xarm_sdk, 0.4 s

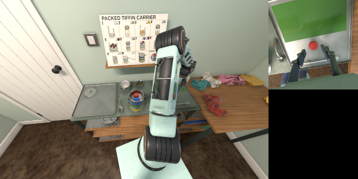R 366 -415 76, 0 0 -100, -19 -98 0, 65. Base. Head -20 48. Camera -6 108 688, 63 -23 -74, -34 -94 0
arm.set_servo_cartesian([365.6, -414.6, 76.0, -180.0, 0.0, -10.7])
arm.set_gripper_position(403)
base.move(0.0, 0.0, 0.0)
head.move(-20.0, 48.0)

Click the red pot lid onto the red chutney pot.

arm.set_servo_cartesian([364.9, -414.1, 32.0, -180.0, 0.0, -10.7])
